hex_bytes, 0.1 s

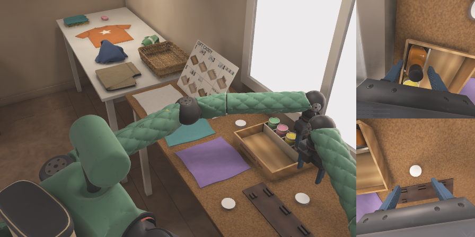R 443 906 881, 0 100 0, 45 0 -89, 79. L 504 955 1109, 0 100 0, -92 0 -40, 64. Base. Camera 1057, -2 59 81, 100 4 0

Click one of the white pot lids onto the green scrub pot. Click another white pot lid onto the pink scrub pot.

8098068288017FE7C948A7E38027048008008006B3800800800
